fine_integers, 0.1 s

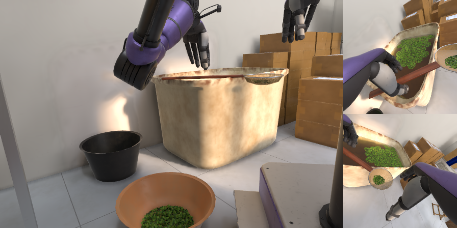R 663 8 739, 0 0 -100, 100 0 0, 168, tips 26 -19 216, 37 182 218, 7 183 219, -22 184 213, -49 181 180. L 777 407 632, 9 -15 -99, -100 -2 -8, 76, tips 26 -31 218, 37 -133 219, 7 -133 219, -22 -134 213, -48 -137 191. Camera -485 336 683, 94 21 -25, 20 -98 -6
66260,783,73866,22214,22192,24,16800,2615,-1850,21619,3688,18233,21832,693,18309,21930,-2194,18379,21282,-4910,18072,18004,77701,40717,63188,21991,-21653,2583,7606,2638,-3091,21795,3651,-13321,21928,724,-13314,21907,-2171,-13405,21274,-4802,-13735,19130

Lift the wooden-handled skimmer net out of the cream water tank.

66267,791,73833,22217,22215,10,16800,2613,-1849,21619,3689,18233,21832,691,18310,21930,-2195,18379,21282,-4911,18071,18005,79403,38584,63040,21569,-22147,1340,7616,2662,-3058,21809,3647,-13277,21988,725,-13337,21968,-2172,-13385,21270,-4794,-13718,19130
